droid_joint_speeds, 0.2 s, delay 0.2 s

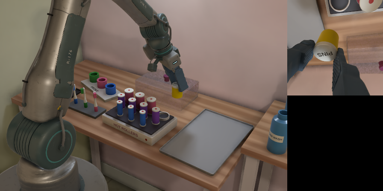R joints -2 22 111 -20 29 44, 607 -22 165, 34 -16 -93, 43 90 0, 38. Torso joints 112. Base. Camera -367 -624 780, 68 53 -51, 60 -80 -2

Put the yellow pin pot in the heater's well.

[-0.08, -0.06, 0.18, -0.17, -0.06, 0.33, 0.69, 0.000, 0.000, 0.000, 0.00]
